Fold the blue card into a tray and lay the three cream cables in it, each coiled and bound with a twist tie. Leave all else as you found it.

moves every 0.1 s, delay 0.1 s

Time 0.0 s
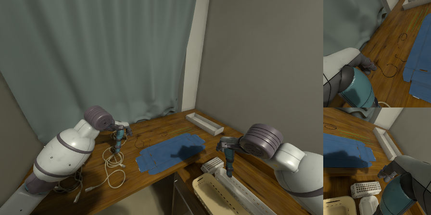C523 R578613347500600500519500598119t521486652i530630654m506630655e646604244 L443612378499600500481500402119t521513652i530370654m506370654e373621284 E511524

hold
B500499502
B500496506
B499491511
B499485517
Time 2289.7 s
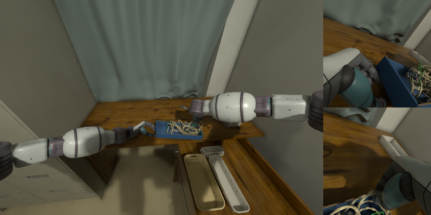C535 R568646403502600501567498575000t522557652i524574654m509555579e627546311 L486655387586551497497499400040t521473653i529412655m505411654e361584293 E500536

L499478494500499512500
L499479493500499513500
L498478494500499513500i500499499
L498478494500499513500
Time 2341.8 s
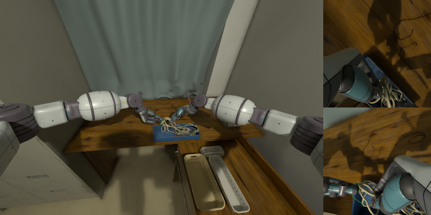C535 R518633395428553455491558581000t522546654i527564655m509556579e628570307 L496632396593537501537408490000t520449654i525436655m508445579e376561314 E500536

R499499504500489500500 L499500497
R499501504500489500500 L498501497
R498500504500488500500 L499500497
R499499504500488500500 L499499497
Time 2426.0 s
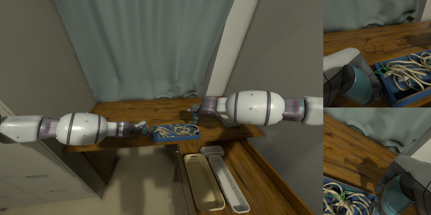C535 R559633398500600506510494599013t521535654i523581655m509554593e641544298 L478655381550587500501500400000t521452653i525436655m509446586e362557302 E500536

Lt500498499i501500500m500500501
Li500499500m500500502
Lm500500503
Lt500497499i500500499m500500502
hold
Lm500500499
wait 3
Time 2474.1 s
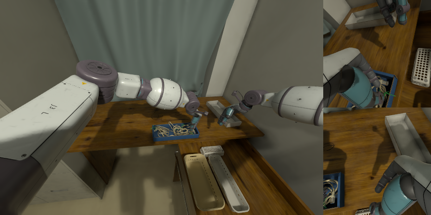C535 R602628387448581475532546583013t521534653i523581655m508554593e658539274 L554641385487597482438478425003t521459653i524425654m509445593e445536337 E500536

L501506499498508503500
L501507499499506502500
L500507499
L499507499500501500500
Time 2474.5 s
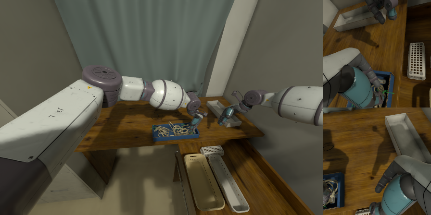C535 R602628387448581475532546583013t521534653i523581655m508554593e658539274 L554643385480596481430473434003t521459653i524425654m509445593e448540338 E500536

L498507499
L498508499
L498508499
L498508498
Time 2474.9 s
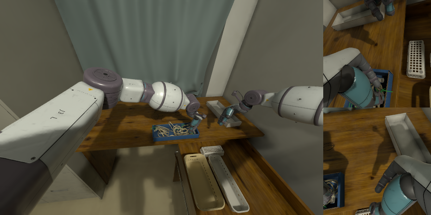C535 R602628387448581475532546583013t521534653i523581655m508554593e658539274 L554646384480596481429473435003t521459653i524425654m509445593e448542338 E500536

L499507498
L499506498
L499504499
hold
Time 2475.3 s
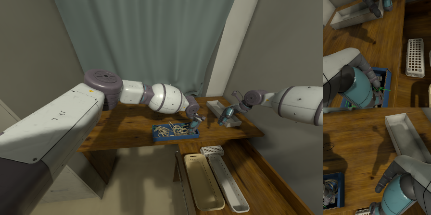C535 R602628387448581475532546583013t521534653i523581655m508554593e658539274 L553649384480596481429473435003t521459653i524425654m509445593e448543338 E500536

hold
hold
Lt501500500
Lt500496500i500503500
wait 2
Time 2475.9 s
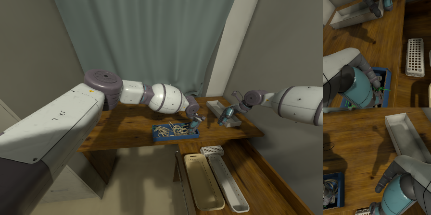C535 R602628387448581475532546583013t521534653i523581655m508554593e658539274 L553649384480596481429472435002t521458653i524426654m509445593e448543338 E500536

Lt500495500i500503501
Lt500494500i500503501
L500503501i500504500
Lt500492499i501507499
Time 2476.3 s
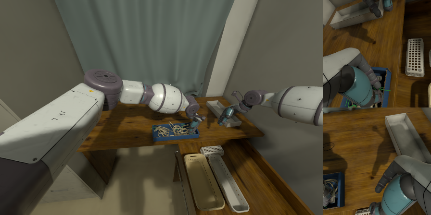C535 R602628387448581475532546583013t521534653i523581655m508554593e658539274 L553649384480596481429472435000t521457654i524430656m509445593e448543338 E500536

Lt500491499
Lt501490499i501505500
Lt500489498i500504499
Lt500489498
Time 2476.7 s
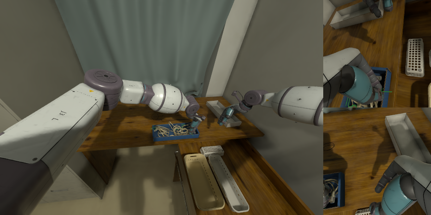C535 R602628387448581475532546583013t521534653i523581655m508554593e658539274 L553649384480596481429472435000t521455655i525435655m509445593e448543338 E500536

Lt501488497i501503499
Lt502480493i502511496m500500497
Lt503471489i504520492m500501496
Lt503470488i504521491
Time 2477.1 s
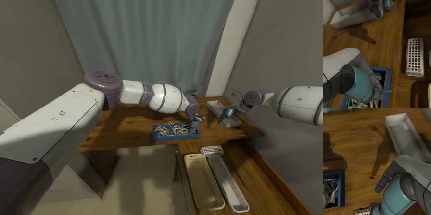C535 R602628387448581475532546583013t521534653i523581655m508554593e658539274 L553649384480596481429472435000t521453655i526437654m509445592e448543338 E500536

Lm500500496
Lm500500496
Lm500500496
Lm500500496
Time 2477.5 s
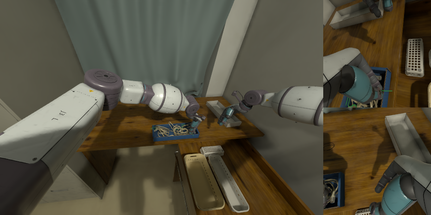C535 R602628387448581475532546583013t521534653i523581655m508554593e658539274 L553649384480596481429472435000t521452655i526439654m509446586e448543338 E500536

Lm500500496
Lm500500496
Lm500500496
Lm500499497
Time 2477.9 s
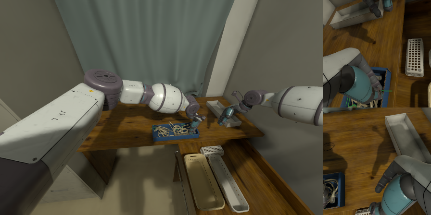C535 R602628387448581475532546583013t521534653i523581655m508554593e658539274 L553649384480596481429472435000t520452655i526439654m509446581e448543338 E500536

L499503501502496497500
L498502502504492494500m500498499
L497502502505490492500m500499499e485492500
L497501501505490491500
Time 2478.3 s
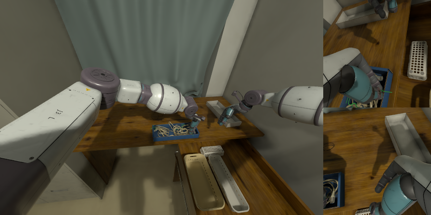C535 R602628387448581475532546583013t521534653i523581655m508554593e658539274 L553648384486597482433478429000t520452654i525439654m509444579e445542338 E500536

L497501501504491491500e479506500
L498501502504491491500e475517499
L497501502505490491500
L497498501505490491500
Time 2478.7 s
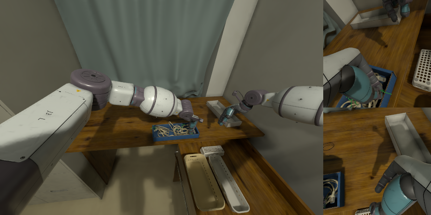C535 R602628386448581475532546583013t521534653i523581655m508554593e658539273 L552648384500599487441490420000t519451654i525438654m509444578e437543337 E500536

L497497500504490492500
L497499499504490492500
L498499500504490492500
L498500501504490492500
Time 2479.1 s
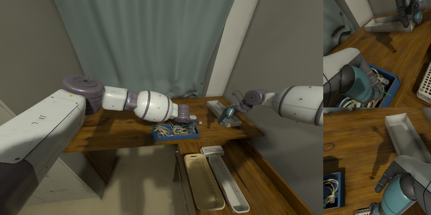C535 R602627387448581475532546583013t521534653i523581655m508554593e658539274 L552647384513599494453501412000t519451654i525438654m509444578e430548337 E500536

L498499501504490492500
L497500500504490492500
L498499499505491492500
L498499499504491492500
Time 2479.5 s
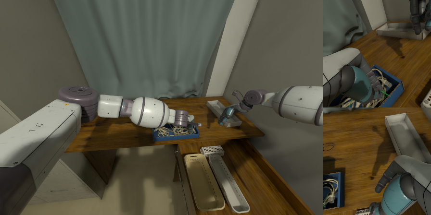C535 R602628387448581475532546583013t521534653i523581655m508554593e658539273 L551646385525597503467511406000t519451654i525438654m509444578e423556335 E500536

L499499500503494495500
hold
hold
L500501500
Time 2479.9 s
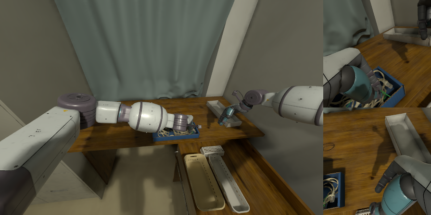C535 R602627387448581475532546583013t521534653i523581655m508554593e658539273 L551645385530595508475516405000t519451654i525438654m509444578e420563333 E500536

hold
hold
hold
L500501499496488499500
L500501499492476498500
